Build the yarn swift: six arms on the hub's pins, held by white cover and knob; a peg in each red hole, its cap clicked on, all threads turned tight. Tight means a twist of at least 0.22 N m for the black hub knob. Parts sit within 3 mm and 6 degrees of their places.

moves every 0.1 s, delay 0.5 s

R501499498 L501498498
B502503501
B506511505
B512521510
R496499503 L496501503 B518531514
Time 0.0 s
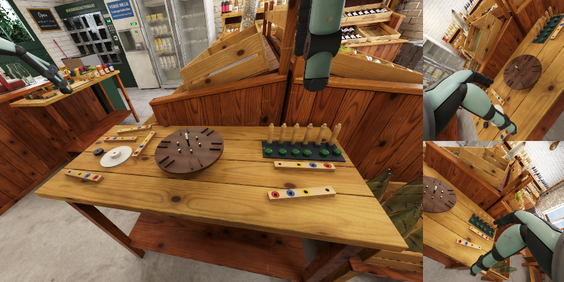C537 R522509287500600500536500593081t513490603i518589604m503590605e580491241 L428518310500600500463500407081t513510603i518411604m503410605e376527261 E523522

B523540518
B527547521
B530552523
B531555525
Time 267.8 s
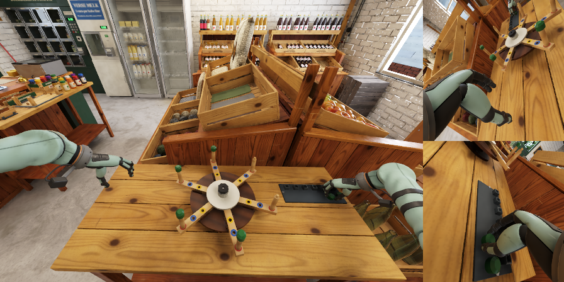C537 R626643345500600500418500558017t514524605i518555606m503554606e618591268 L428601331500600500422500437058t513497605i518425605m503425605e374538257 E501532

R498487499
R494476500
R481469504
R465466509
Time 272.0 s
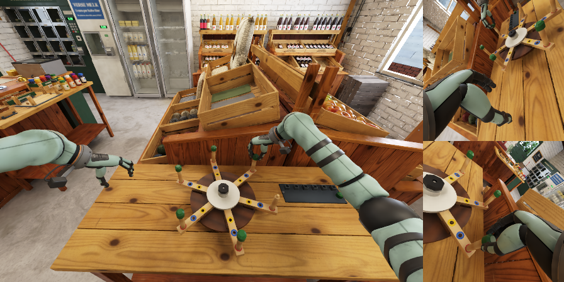C537 R547609366500600500418500558015t513525606i519552606m504553606e597585292 L428600331500600500422500437058t513497605i518425605m503425605e374538256 E501532

Rt500499500i500501500m500501500
Rt500499500i500501500m500501500
Rt500499500i500502500m500502500
Rt500498500i500503500m500503500
R501498498t500493499i500508500m500508500
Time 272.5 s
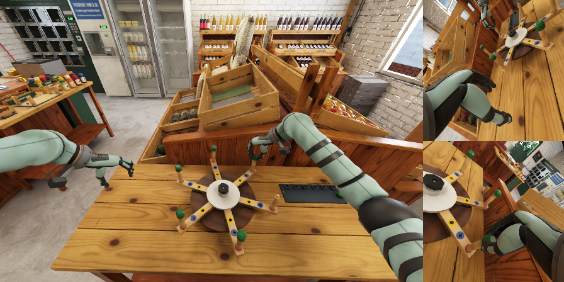C537 R547609367500600500418500558018t513523606i519554606m504554606e597585292 L428600331500600500422500437058t513497605i518425605m503425605e374538256 E501532

R501496498t500492499m500508500
R502488499500502500500t499495499i499506500m500505500
R506479498500505500500i499502499m500502499
R522480494500513500500
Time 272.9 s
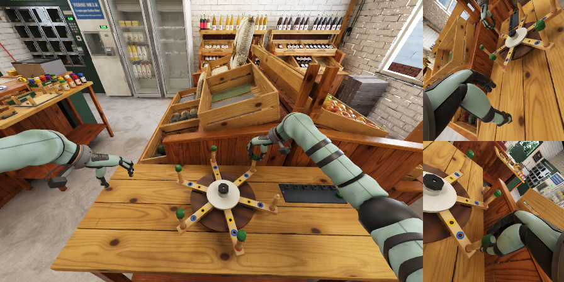C537 R547609367500600500418500558022t513521606i519556606m504556606e597585292 L428600331500600500422500437058t513497605i518425605m503425605e374538256 E501532

R539486490500521500500
R550500487500525501500
R554513486500527501500
R555519486500527500500e526510467
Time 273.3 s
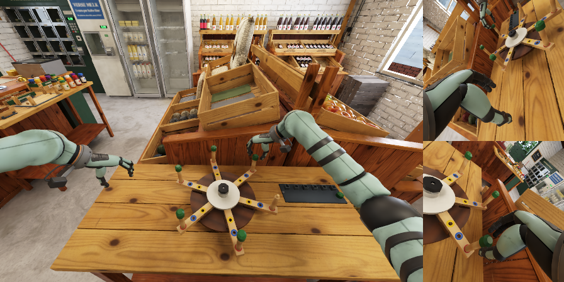C537 R549603366500600500422500563034t513515605i518562605m504563605e599582292 L428600331500600500422500437058t513497605i518425605m503425605e374538256 E501532

R554521487499527500500
R553521487499527500500
R553521487500528499500
R554521487500528499500
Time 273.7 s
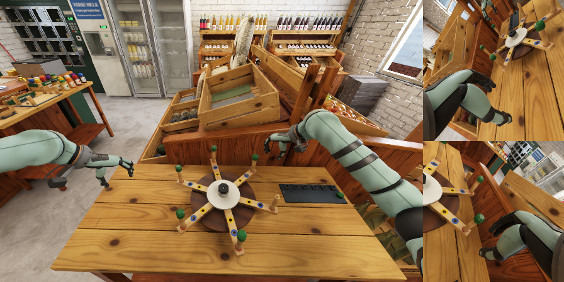C537 R567604362499600500447499585034t513516605i518562605m504563605e613582281 L428600331500600500422500437058t513497605i518425605m503425605e374538256 E501532

R554521487500527499500
R554521486500527499500
R554521486500528500500e504507483
R553521487500528500500
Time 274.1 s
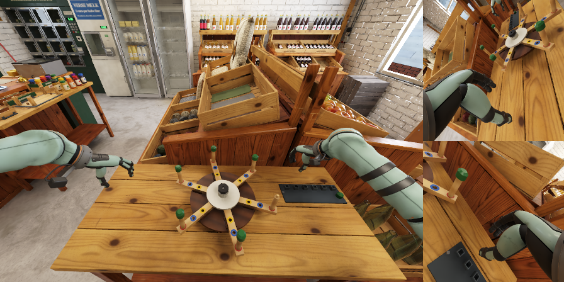C537 R591614357499600500486500599035t513516605i518562605m504563605e623585267 L428601331500600500422500437058t513497605i518425605m503425605e374538256 E501532

R551522487499527499500
R544523489499524499500
R534523492500520499500
R519518495500513499500
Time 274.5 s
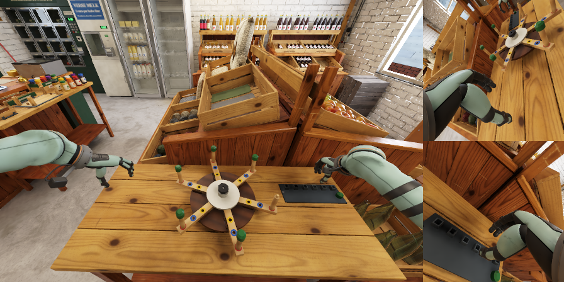C537 R618625351499600500533500594035t513516605i518562605m504563605e627587257 L428601332500600500422500437058t513497605i518425605m503425605e374538257 E501532

R507513497500506499500
R501507499
R499501499500501500500
hold
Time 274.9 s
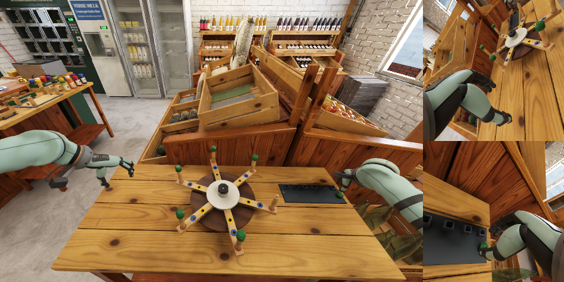C537 R634634347499600500560500580035t513516605i518562605m504563605e626590254 L428601332500600500422500437058t513497605i518425605m503425605e374538257 E501532

hold
hold
hold
hold
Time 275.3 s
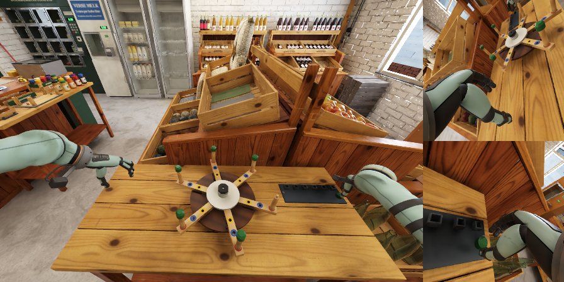C537 R636638347500600500565500576035t513516605i518562605m504563605e625592254 L428601332500600500422500437058t513497605i518425605m503425605e374538257 E501532

R499498500
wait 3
R499505499
R499511499
R499512499
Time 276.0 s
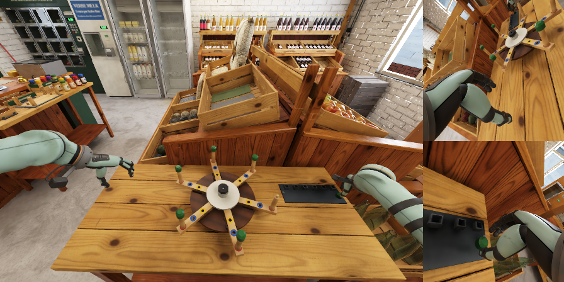C537 R636638347500600500565500576035t513516605i518562605m504563605e625592254 L428601332500600500422500437058t513497605i518425605m503425605e374538257 E501532

R500509499
R500504499
hold
hold
hold
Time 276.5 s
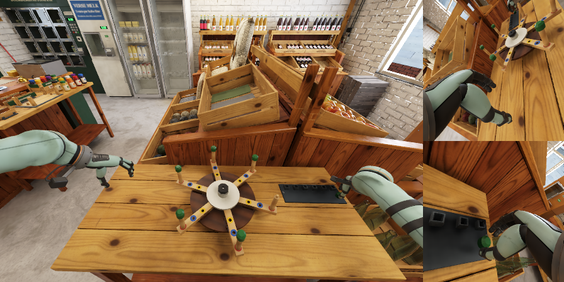C537 R636642347500600500565500576035t513516605i518562605m504563605e624593254 L428601332500600500422500437058t513497605i518425605m503425605e374538257 E501532

Rt501512500i500494501m500493501
hold
Ri500493500m500493500
Ri500495499m500495499
Rt500504499i500494499m500495499
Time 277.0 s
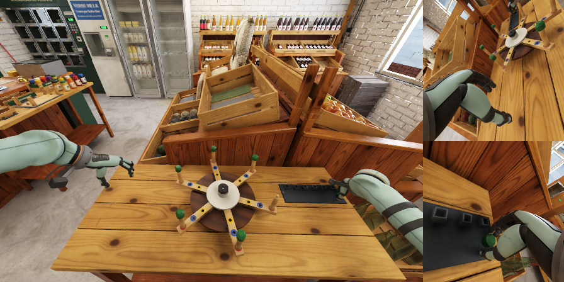C537 R636643347500600500565500576035t513516605i518562605m504563605e624594254 L428601332500600500422500437058t513497605i518425605m503425605e374538257 E501532

Rt501506498i499492498m499492498
Rt500507498i499492499m499491498
Rt500509498i499492499m500491498
Rt500512497
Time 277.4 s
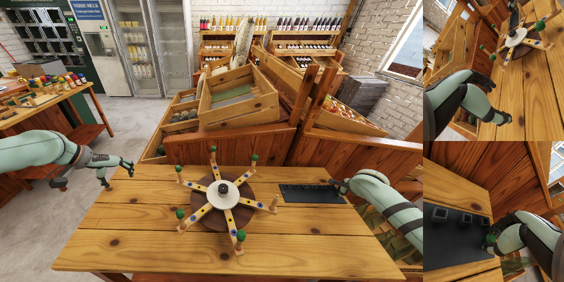C537 R636643347500600500565500576019t513525605i518557606m504556606e624594254 L428601332500600500422500437058t513497605i518425605m503425605e374538257 E501532

Rt500515496
hold
hold
R499487498500498500500
